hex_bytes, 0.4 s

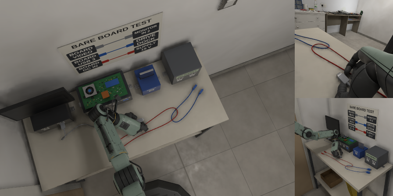R -46 1416 255, 32 90 30, 75 -5 -66, 16, tips 23 32 128, 23 81 131, 8 52 89, -13 48 80. Camera 1418, 0 97 26, 100 0 0

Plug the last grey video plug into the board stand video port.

7EF7FA81C800800800DE48018188067FF7E5803800800800800800800
